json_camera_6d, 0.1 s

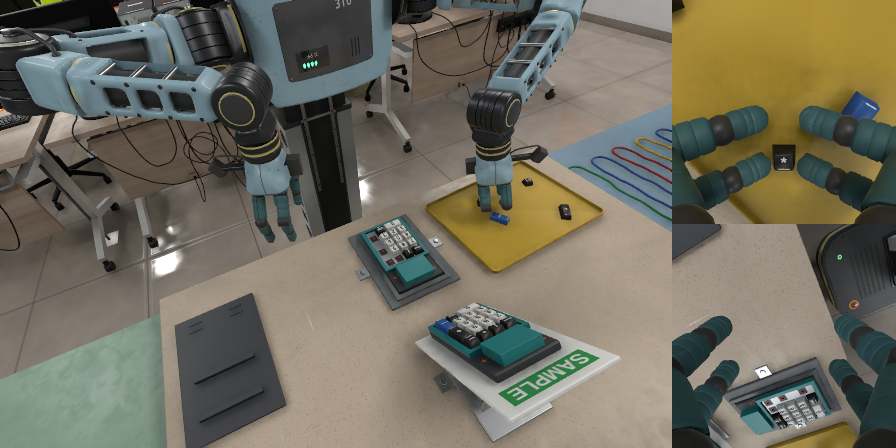R -91 -14 600, 13 68 72, 4 -73 69, 70, tips 19 -43 131, 19 43 131, -19 43 131, -19 -43 131. L 335 -44 730, 30 68 67, -17 73 -66, 17, tips 19 16 109, 19 -17 109, -19 -16 109, -19 17 109. Base. Camera 543, -13 -69 -72
{"right": {"position": [-0.091, -0.014, 0.600], "rotation": [-0.991, 0.060, 0.121, 0.040, -0.727, 0.685], "gripper": 0.070, "thumb": [0.019, -0.043, 0.131], "index": [0.019, 0.043, 0.131], "middle": [-0.019, 0.043, 0.131], "ring": [-0.019, -0.043, 0.131]}, "left": {"position": [0.335, -0.044, 0.730], "rotation": [0.939, -0.083, -0.333, -0.172, 0.728, -0.664], "gripper": 0.017, "thumb": [0.019, 0.016, 0.109], "index": [0.019, -0.017, 0.109], "middle": [-0.019, -0.016, 0.109], "ring": [-0.019, 0.017, 0.109]}, "base": [0.000, 0.000, 0.000]}

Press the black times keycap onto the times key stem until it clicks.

{"right": {"position": [-0.091, -0.014, 0.600], "rotation": [-0.991, 0.060, 0.121, 0.039, -0.727, 0.685], "gripper": 0.070, "thumb": [0.019, -0.044, 0.131], "index": [0.019, 0.043, 0.131], "middle": [-0.019, 0.043, 0.131], "ring": [-0.019, -0.043, 0.131]}, "left": {"position": [0.334, -0.044, 0.731], "rotation": [0.939, -0.082, -0.333, -0.172, 0.728, -0.664], "gripper": 0.017, "thumb": [0.019, 0.016, 0.109], "index": [0.019, -0.017, 0.109], "middle": [-0.019, -0.016, 0.109], "ring": [-0.019, 0.017, 0.109]}, "base": [0.000, 0.000, 0.000]}
